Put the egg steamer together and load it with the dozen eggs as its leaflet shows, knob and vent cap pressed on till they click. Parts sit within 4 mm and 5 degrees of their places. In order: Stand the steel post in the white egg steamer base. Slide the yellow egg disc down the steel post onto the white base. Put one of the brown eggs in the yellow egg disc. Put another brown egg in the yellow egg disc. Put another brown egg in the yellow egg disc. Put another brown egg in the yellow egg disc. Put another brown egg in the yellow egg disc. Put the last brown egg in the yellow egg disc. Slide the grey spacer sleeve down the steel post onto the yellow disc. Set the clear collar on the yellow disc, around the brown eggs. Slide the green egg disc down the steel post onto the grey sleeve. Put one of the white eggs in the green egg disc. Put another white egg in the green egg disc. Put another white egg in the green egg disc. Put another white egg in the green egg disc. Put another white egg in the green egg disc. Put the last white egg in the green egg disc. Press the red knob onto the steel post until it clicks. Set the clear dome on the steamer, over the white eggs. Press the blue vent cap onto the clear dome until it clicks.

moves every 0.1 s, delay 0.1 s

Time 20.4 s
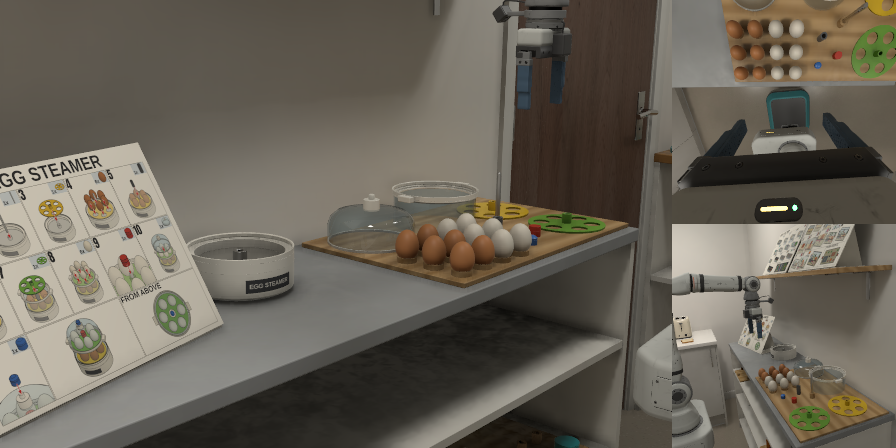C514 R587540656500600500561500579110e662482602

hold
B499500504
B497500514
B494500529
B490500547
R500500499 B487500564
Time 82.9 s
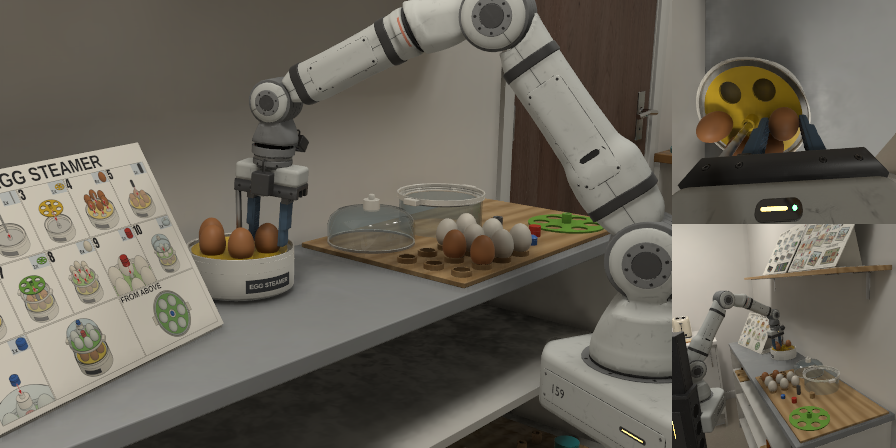C514 R470592621492600503593509465042e556500590

R500500500500500500512
hold
hold
hold
R500500500
hold
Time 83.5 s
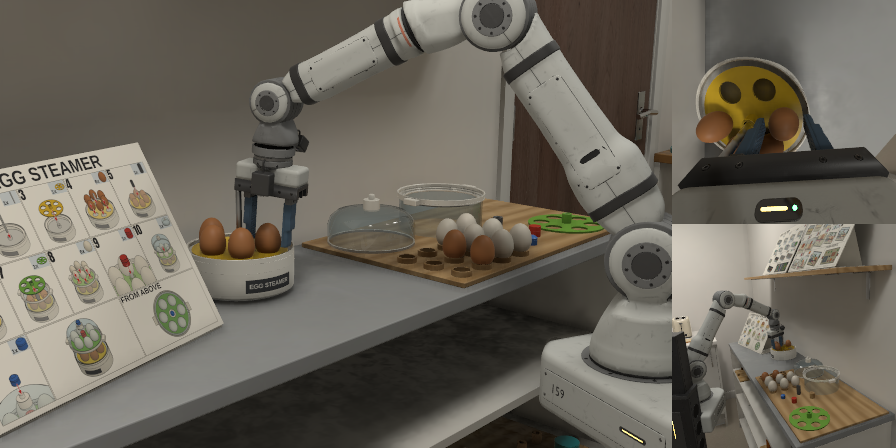C514 R470592621492600503593509465054e556500590

R500493500
R500479500
R503470502500499500500
R510471504500498500500
R522481510500496500500
R536492517500495500500
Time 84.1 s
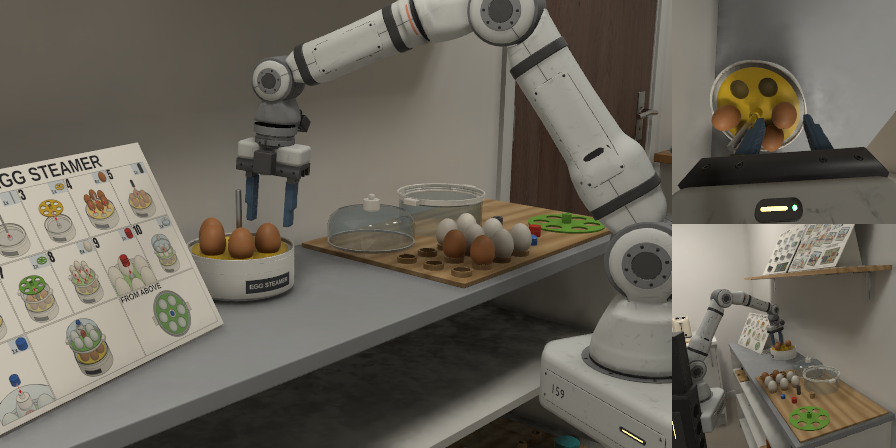C514 R472583621492600503594509467054e560498589

R547501522500494500500
R551506523500494500500
R551509523500494500500
R550509523500494500500
R550509524500494499500
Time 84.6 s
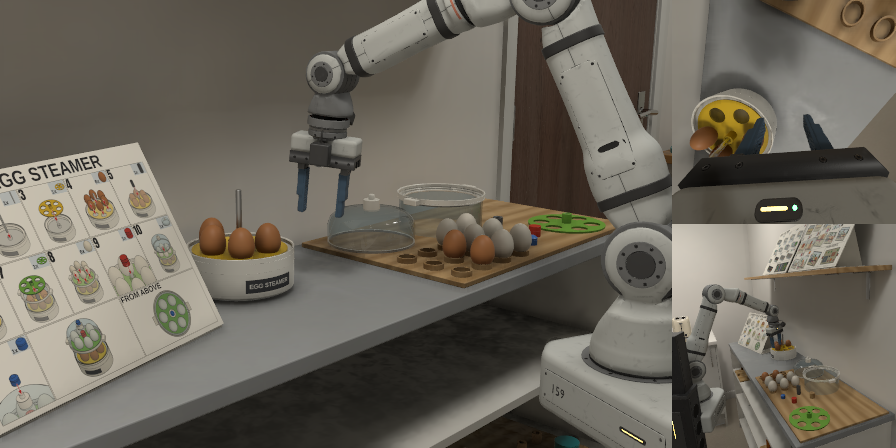C514 R494583632491600502597509477054e575491589

R551509523500494499500
R551510523500495499500
R550509523500495500500
R550509523500494500500
R550509524500494499500
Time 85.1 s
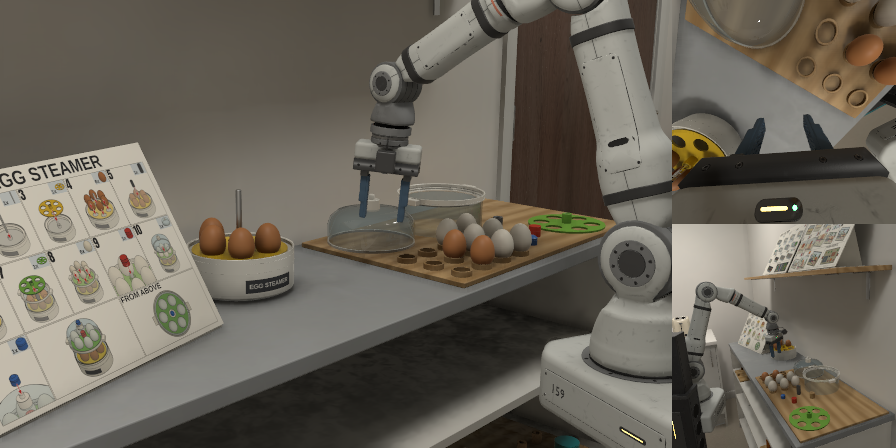C514 R520588644491600501599509487054e587487590

R551510523500494499500
R550510523501494499500
R545509521501495500500
R536507517500497499500
R524504511500498499500
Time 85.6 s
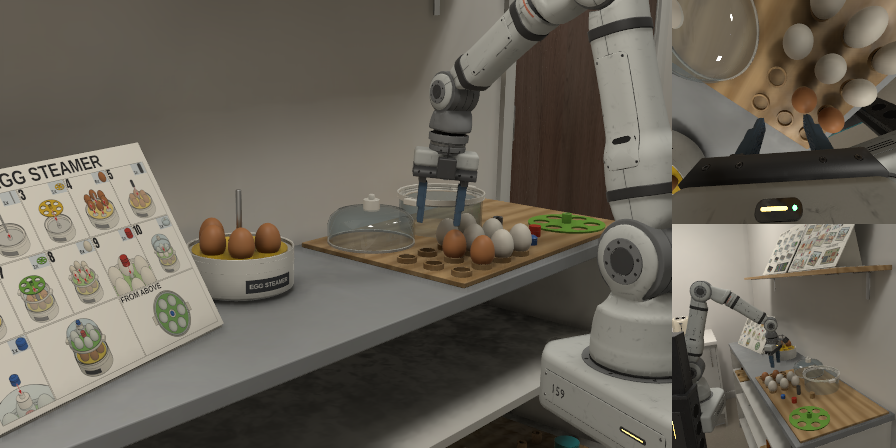C514 R545593656490600500600510497054e595486591

R511502505
hold
hold
hold
R500510500
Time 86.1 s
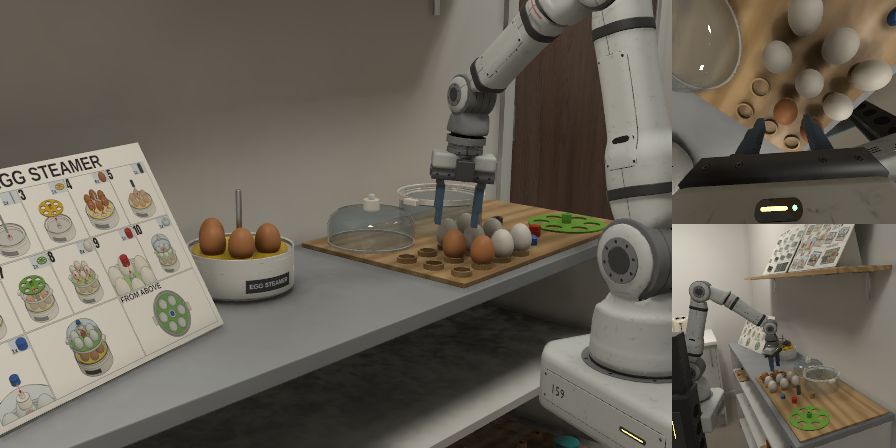C514 R552594659491600500600509499054e597486592

R500521500
R500526500
R499522500
R500513499
hold
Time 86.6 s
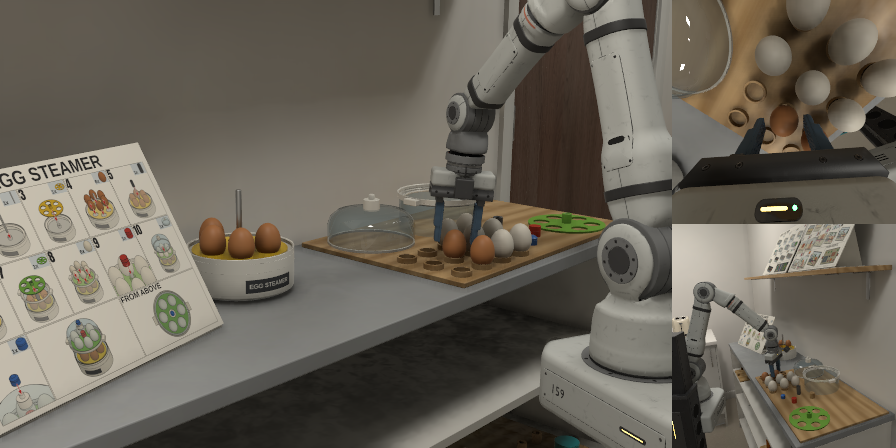C514 R552603659491600500600509499054e594487597

hold
hold
R500500501500500500495
hold
R500500500
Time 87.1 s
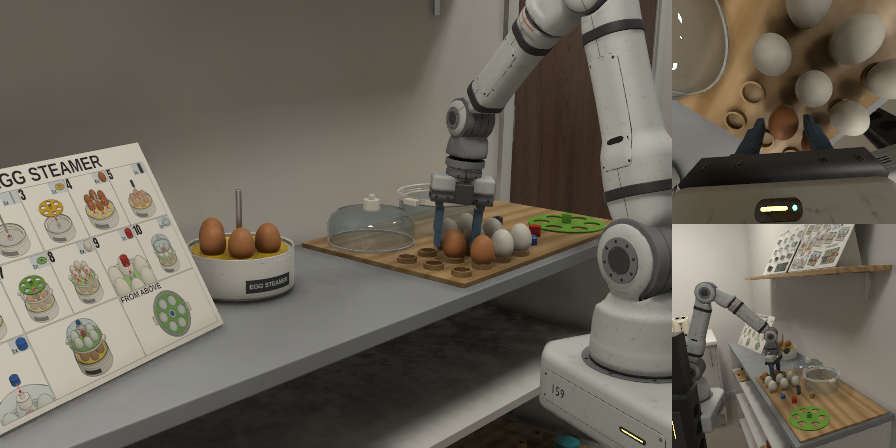C514 R552604659491600500600509499054e594488598

hold
R500500500500500500495
R500500500
R500500500500500500495
hold
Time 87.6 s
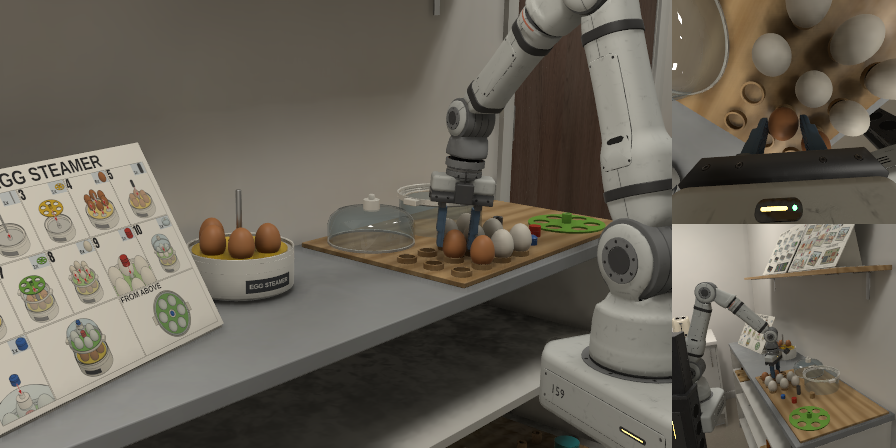C514 R552604659491600500600509499043e594488598

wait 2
R500498500500500500495
R499488499
R495476498500498500500
R481473494500494500500
R466478490500489500500
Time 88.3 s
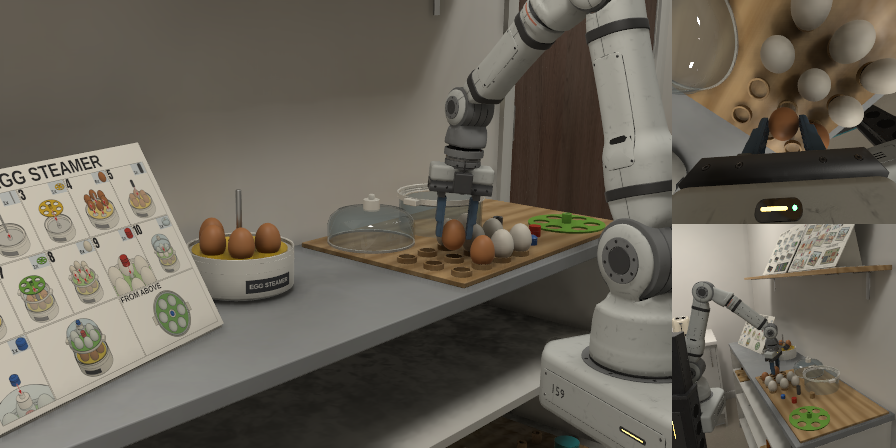C514 R550598659491600500600509501042e595487595

R453485487500487500500
R447489485500487500500
R445492484500487501500
R444493484499487501500
R445493484499487501500
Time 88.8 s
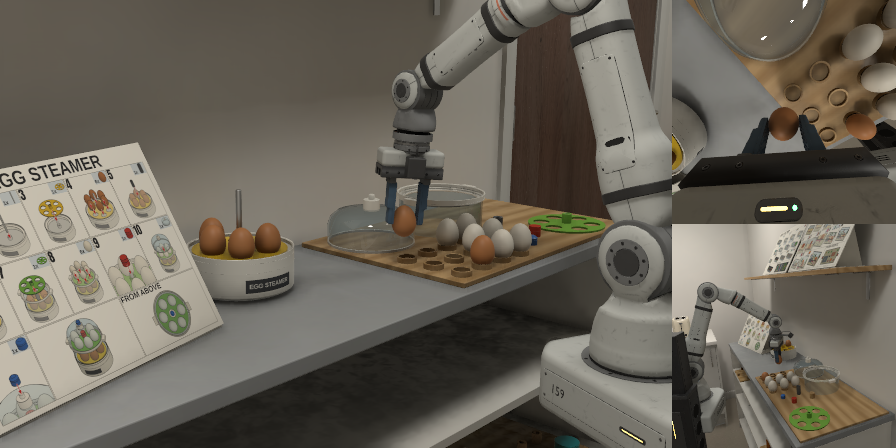C514 R525591651492600498597508524042e588488594

R445494484500487500500
R445494484500487501500
R445494483500487501500
R445494484500487501500
R445495484500487500500
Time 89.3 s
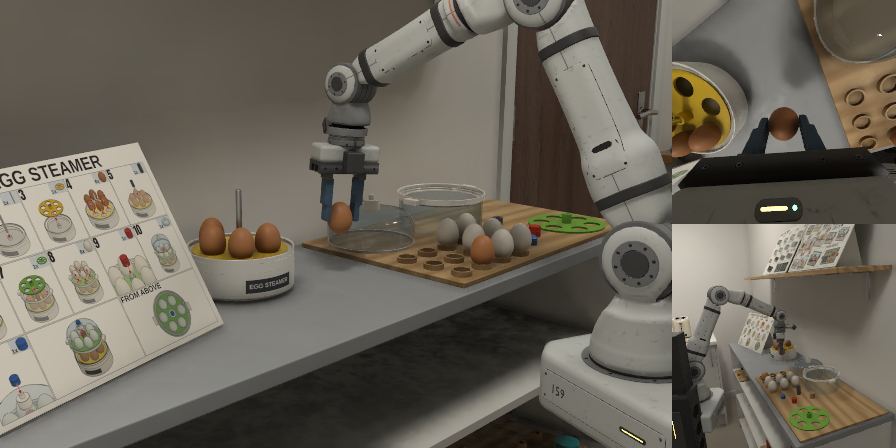C514 R497588642492600496589508546042e573493596

R445497484500487500500
R447499484500488501500
R455500486499490501500
R466501490499493501500
R481501495
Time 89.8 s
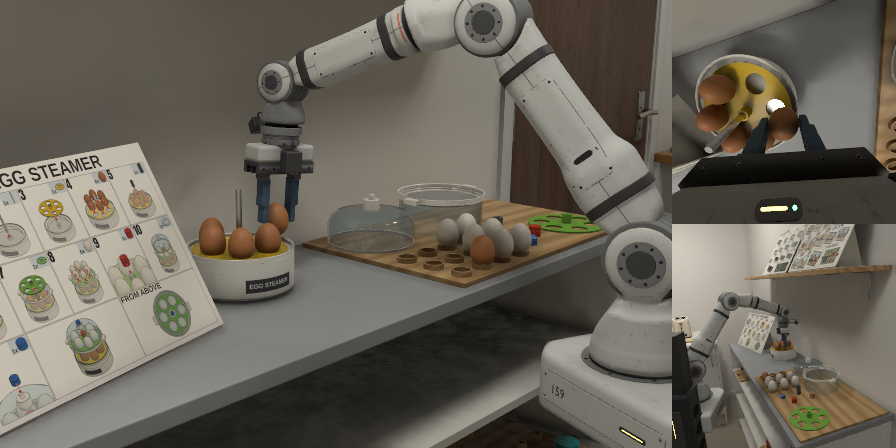C514 R471587634494600494577508563042e556503598

hold
hold
hold
R501506501
R501513501
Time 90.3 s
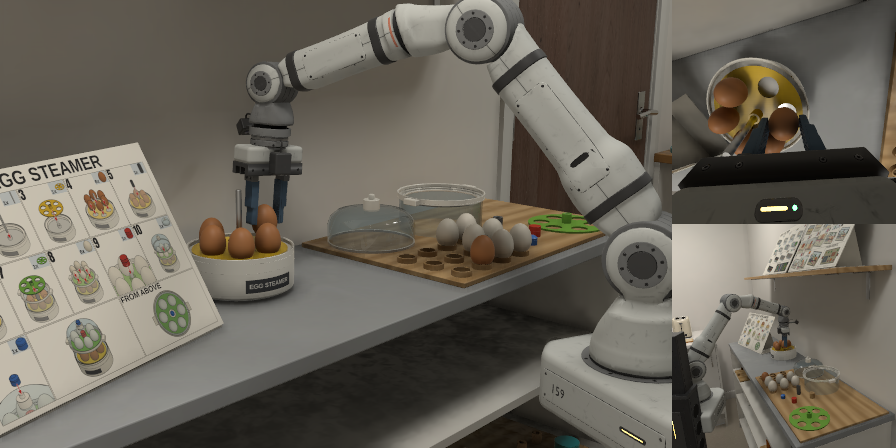C514 R468587633493600494576509564042e553505598

R501514501
R501510500
R501505500
R500502500
hold
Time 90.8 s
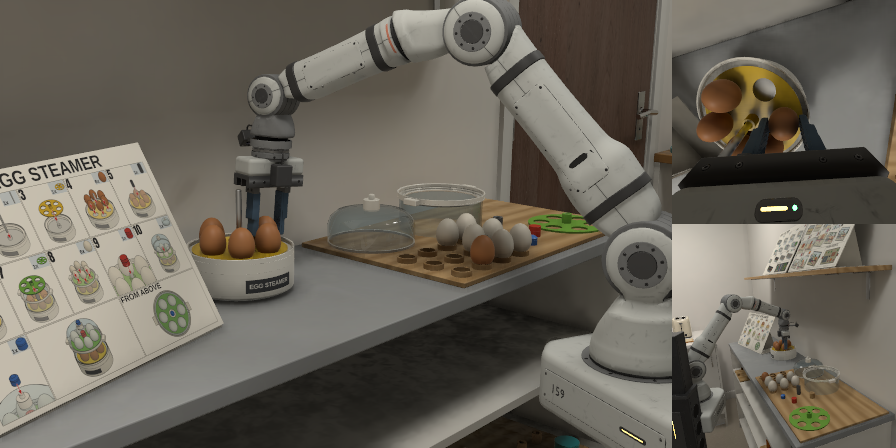C514 R468592633493600494576509564042e552506599

hold
R500501500500499500512
hold
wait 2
R500492500
R500478500
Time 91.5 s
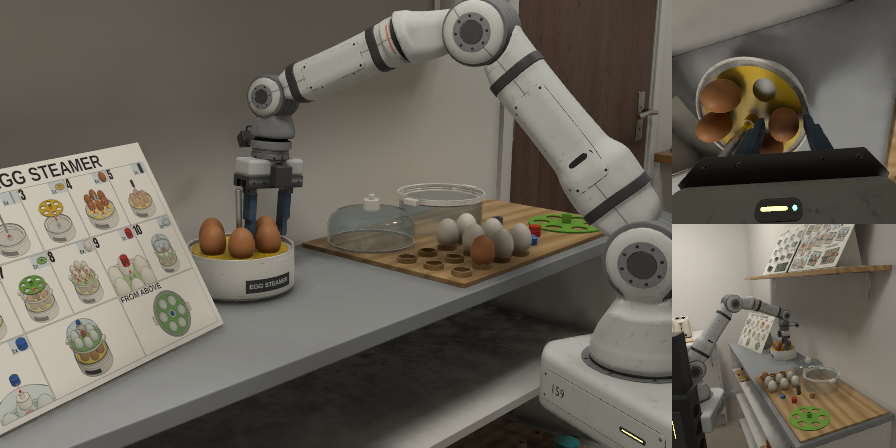C514 R468592633493600494576509564054e552506599

R505469501501498500500
R514471502500494500500
R527482504500489500500
R543494507500485500500
R554502508500483499500
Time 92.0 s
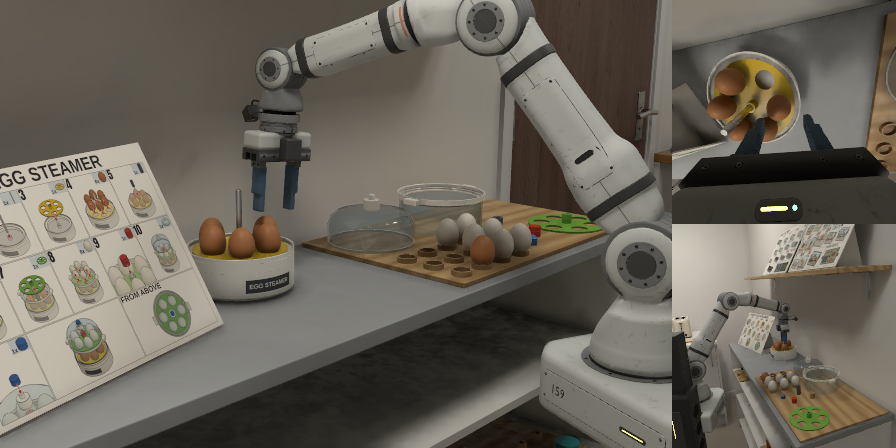C514 R474581635493600494570509570054e558501597

R558506509500483499500
R558508509500483500500
R558509508500483500500
R558508508500483499500
R557509509500483499500
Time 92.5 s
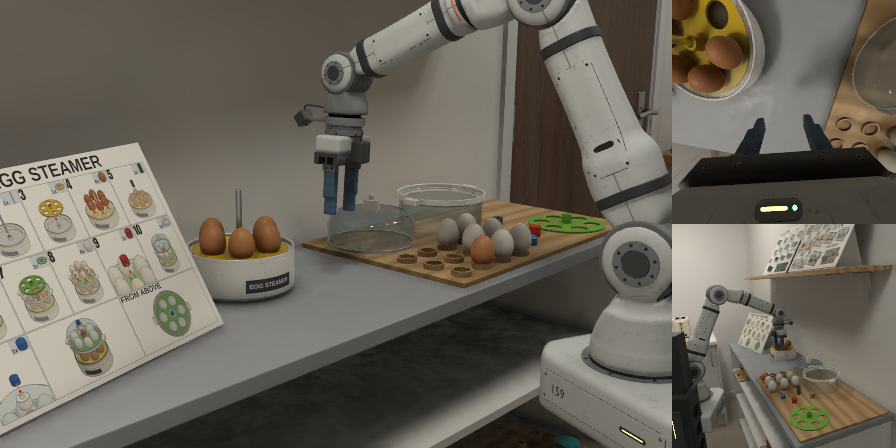C514 R503584639495600492546509588054e576492594

R558509509500483499500
R558509509500483500500
R558509509500484500500
R557509509501484499500
R558509509501483499500
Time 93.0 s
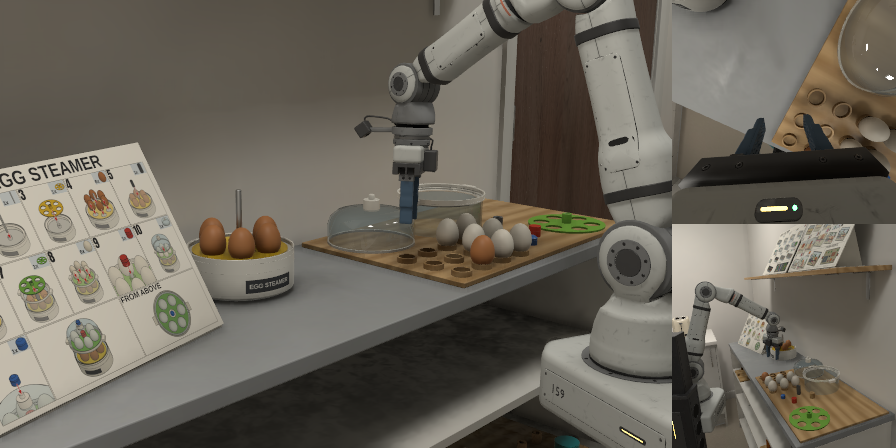C514 R532589644497600491517509598054e590487591

R558509509500483499500
R553508509500485499500
R542507507500489499500
R527505504500493499500
R513502502
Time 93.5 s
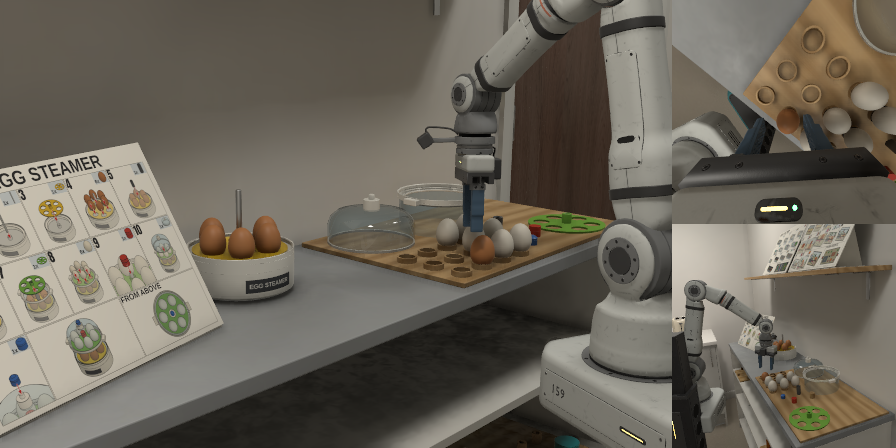C514 R560593649500600491491509599054e599485587

hold
hold
hold
R500511501
R500521500
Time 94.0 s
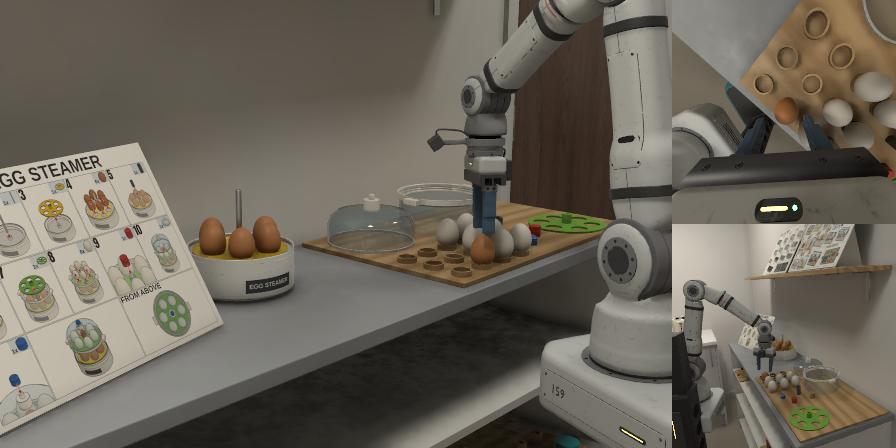C514 R563594649501600491488509599054e600484587

R500526500
R500522500
R500513500
hold
hold
